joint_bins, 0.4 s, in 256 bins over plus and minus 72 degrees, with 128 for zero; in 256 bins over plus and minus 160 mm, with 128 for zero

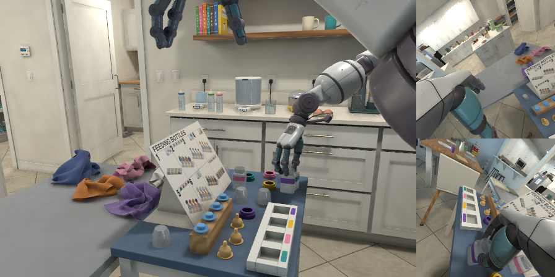R joints -16 107 16 116 120 -29 -45, 574 -373 122, 0 0 -100, 54 84 0, 36, tips 21 28 153, 30 84 154, 6 85 154. L joints 121 46 -56 104 72 -105 49, 714 212 568, 0 0 -100, -100 0 0, 119, tips 22 14 152, 30 -130 154, 6 -130 154. Torso joints 465. Base. Camera 529 785 535, 29 -93 -25, -96 -29 -2

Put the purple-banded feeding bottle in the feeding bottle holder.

125 153 127 139 124 150 152 44 129 131 127 128 128 128 128 127 128 128 128 128 128 128 128 128 255 128 128 128 128 128 128 128 128 128 128 128 128 128
